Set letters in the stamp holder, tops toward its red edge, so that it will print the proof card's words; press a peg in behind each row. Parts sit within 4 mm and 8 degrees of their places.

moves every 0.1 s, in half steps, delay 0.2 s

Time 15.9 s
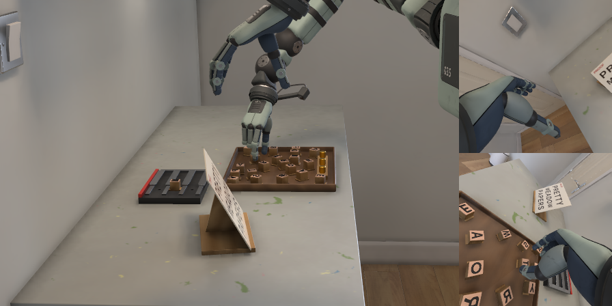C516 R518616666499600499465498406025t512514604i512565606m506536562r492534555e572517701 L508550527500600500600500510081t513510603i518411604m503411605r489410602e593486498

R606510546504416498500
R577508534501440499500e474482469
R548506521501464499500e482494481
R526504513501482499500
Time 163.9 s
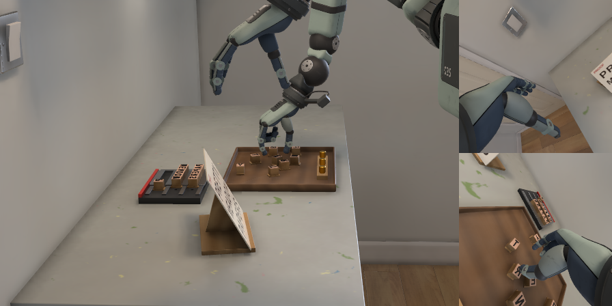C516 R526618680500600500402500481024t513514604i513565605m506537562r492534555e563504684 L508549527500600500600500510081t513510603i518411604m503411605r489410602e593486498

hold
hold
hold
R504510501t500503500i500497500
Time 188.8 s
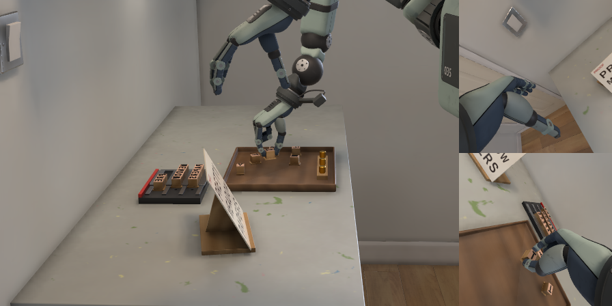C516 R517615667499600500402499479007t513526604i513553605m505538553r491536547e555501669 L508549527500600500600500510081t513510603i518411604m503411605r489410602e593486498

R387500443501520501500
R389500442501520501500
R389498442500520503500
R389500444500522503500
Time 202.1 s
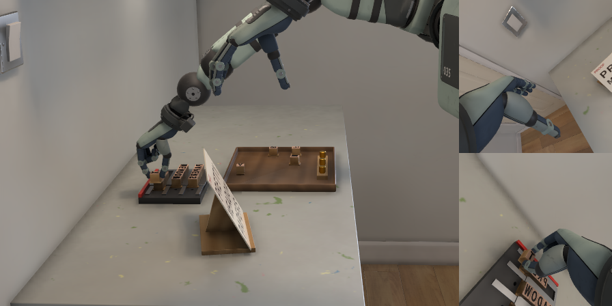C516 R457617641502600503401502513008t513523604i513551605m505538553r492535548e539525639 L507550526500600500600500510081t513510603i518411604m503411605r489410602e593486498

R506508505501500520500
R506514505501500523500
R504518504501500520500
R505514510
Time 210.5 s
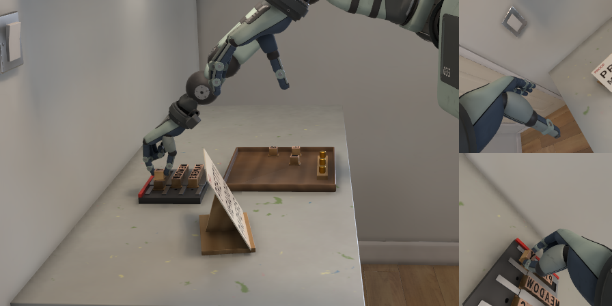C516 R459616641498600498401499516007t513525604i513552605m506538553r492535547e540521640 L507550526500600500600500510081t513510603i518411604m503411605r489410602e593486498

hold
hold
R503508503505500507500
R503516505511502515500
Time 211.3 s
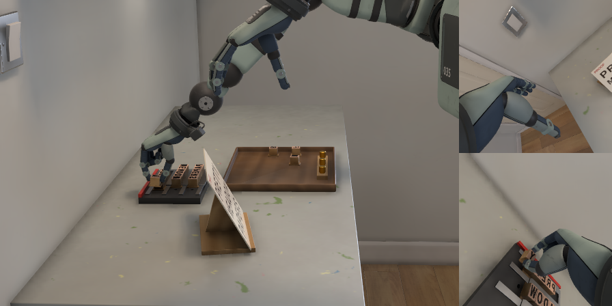C516 R458620641486599503402486511007t513525604i513552605m506538553r492535547e539525638 L508550526500600500600500510081t513510603i518411604m503411605r489410602e593486498

R504502525
R506502529
R506502521
R503504508
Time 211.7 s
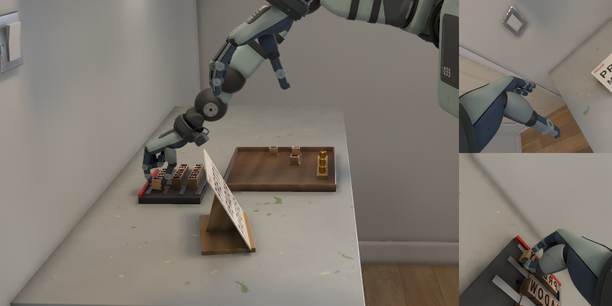C516 R459622644485599503402484512007t513525604i513552605m506538553r492535547e538525640 L507550526500600500600500510081t513510603i518411604m503411605r489410602e593486498

R506504500
R508502499501500499500
R508500499500500494500
R506500500499500489500
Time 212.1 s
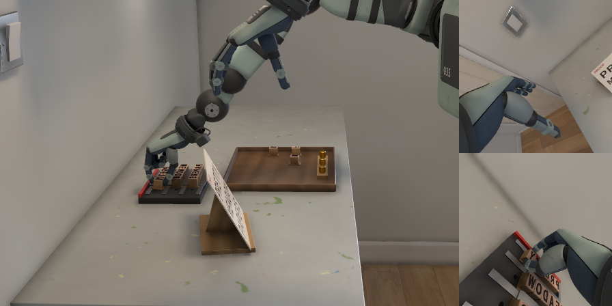C516 R459623646485599503402484512007t513525604i513552605m506538553r492535547e538526641 L507550526500600500600500510081t513510603i518411604m503411605r489410602e593486498

R500502500499500483500
R499502499499500480500
R499502499499500486500
R500502500
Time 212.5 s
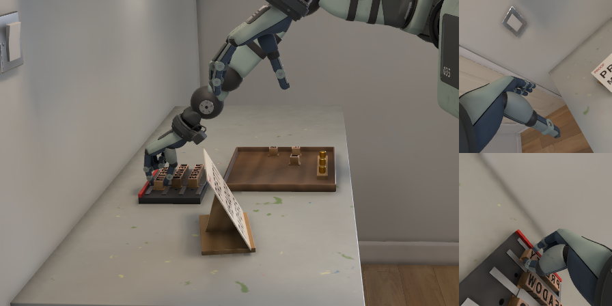C516 R459623646494600503401494512007t513526604i513553605m506538553r492535547e538526642 L507550526500600500600500510081t513510603i518411604m503411605r489410602e593486498

R500500500499500499500
hold
hold
Rt501510497i502489496r500501499
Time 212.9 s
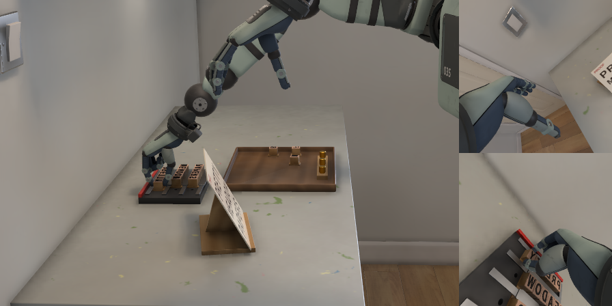C516 R459623646499600502401498512007t513526604i513553605m506538553r492535547e538528642 L508549526500600500600500510081t513510603i518411604m503411605r489410602e593486498

R501498501t500503499i500496499r500501500
Rt500499500i500501500r500499500
R503496500r500499501
Ri500501500
R501496499503500500500t500499500i500501500
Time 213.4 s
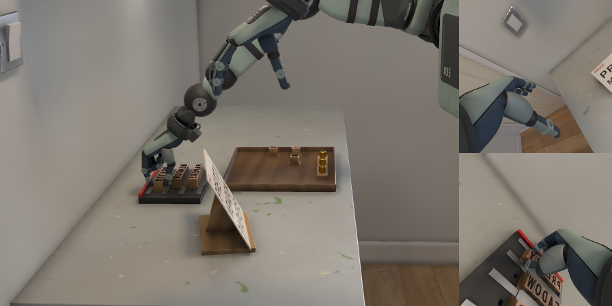C516 R459623646499600502401499512010t513524604i513555605m506538553r492535547e538528642 L507550526500600500600500510081t513510603i518411604m503411605r489410602e593486498

R501498490513500498500t500497500i500503500
R500502479522500496500t500495500i500505500
R500502470529500494500t500496500i500503500m500500502r500500501
R500502470529500494500m500499505r500499504
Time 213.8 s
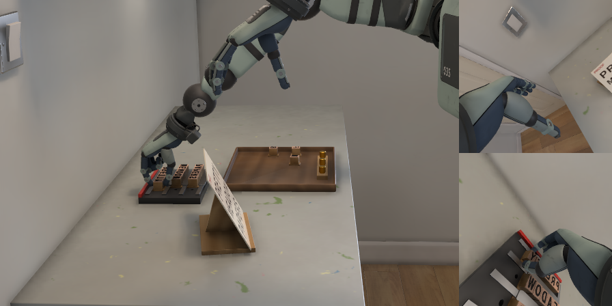C516 R459623645500600508401499512012t512522604i513557605m506538553r492535548e538528640 L508550527500600500600500510081t513510603i518411604m503411605r489410602e593486498

R500498482518500497500m500498506r500499505
Rm500499506r500499505
Rm499500505r500500504
hold
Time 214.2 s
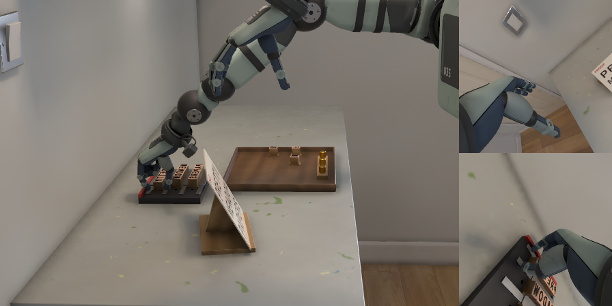C516 R458623640503597524401501512016t512519604i513559605m506536558r492534552e538532629 L507550526500600500600500510081t513510603i518411604m503411605r489410602e593486498

Rt500501500i500498500m500501502r500500502
R501500499t500505500i500495500
Rm500500501
Rt500504500i500495500
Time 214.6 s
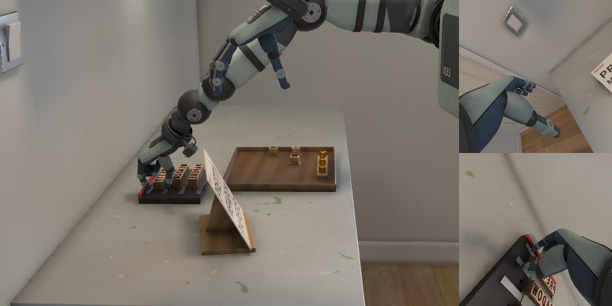C516 R458623640503597524401500512015t512520604i513559605m505537562r492534555e539532629 L508550526500600500600500510081t513510603i518411604m503411605r489410602e593486498

R503500500t500504500i500495500
Ri500495500
Rt500504500i500494500
R503500503t500504500i501494500
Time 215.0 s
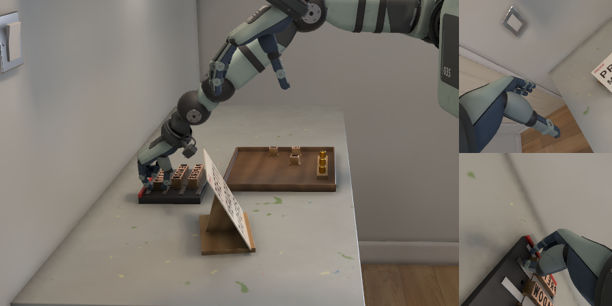C516 R458624640503597524401500512007t513525604i513552606m505536562r492534556e539533628 L507550526500600500600500510081t513510603i518411604m503411605r489410602e593486498

Rt500504500i501494500
R503500505t500504500i501494499
R504500511t500504500
R505500518t500504500
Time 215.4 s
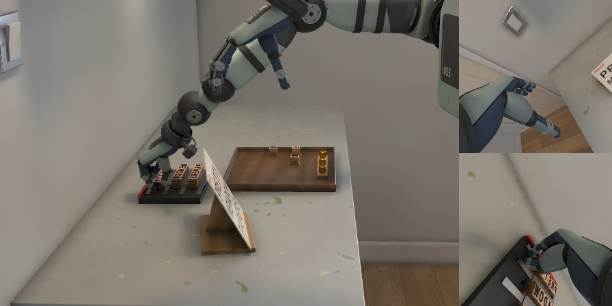C516 R458624640503597524401500512000t513530604i514546606m505536562r492534556e538533628 L507550526500600500600500510081t513510603i518411604m503411605r489410602e593486498

R506498524t500504500i500499500
R504498525t500505500
R503498521t500503499i500497499r500500499
R504498517t500505498i501495498m500500498r500500498
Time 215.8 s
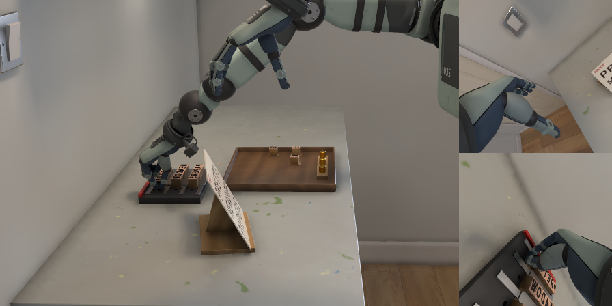C516 R459624644503597524401500512000t513533605i514544605m505536562r492534556e538532630 L507550526500600500600500510081t513510603i518411604m503411605r489410602e593486498

R504498517t500505498i501494498m500500497r500500497
R504498514
R503498508m500500497r500500498
Rr500501498
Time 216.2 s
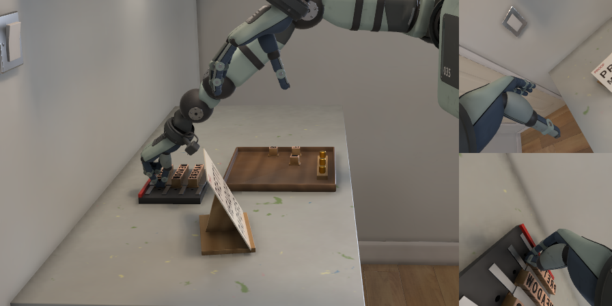C516 R459624647503597524401500512000t514534604i514543605m505536560r492534553e538532632 L507550526500600500600500510081t513510603i518411604m503411605r489410602e593486498

Rt500510497i502490497
R503496503t500515494i503485494m500500498r500501498
R503494500m500500497r500500498
R501494499r500500498
Rt500514495i502488495m500500498r500501498
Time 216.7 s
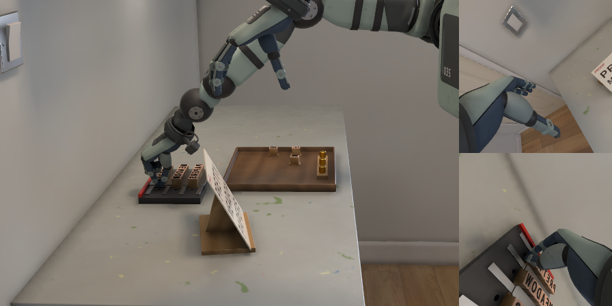C516 R459624647503597524401500512000t514534605i515542605m505536558r492535551e538531633 L508550526500600500600500510081t513510603i518411604m503411605r489410602e593486498

Rt500511497i502491497m500501498
R503498500m500501499
hold
Rt499504499i498499500m500500503r500499502
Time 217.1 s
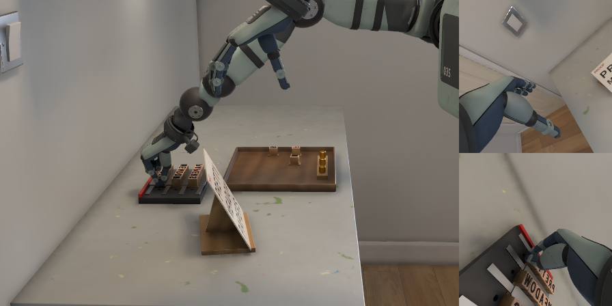C516 R459623647503597524401500512000t514534605i517541605m505537555r492536548e538531632 L507550526500600500600500510081t513510603i518411604m503411605r489410602e593486498

Rt499503499i498501500m500499505r500498504
Rm500499506r500498505
Rt500505498i500498499r500499504
hold
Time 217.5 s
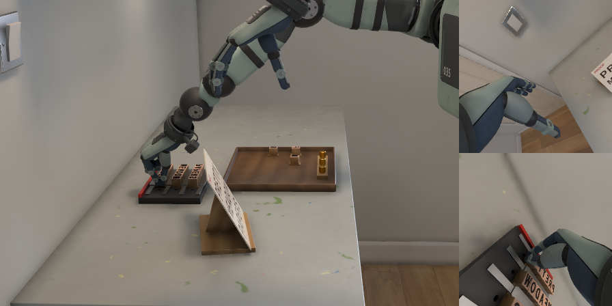C516 R459623647503597524401500512000t513534605i515542605m505537557r492535550e538531632 L507550526500600500600500510081t513510603i518411604m503411605r489410602e593486498

hold
Rt500504499i500499500m500500501
Rr500500501
hold
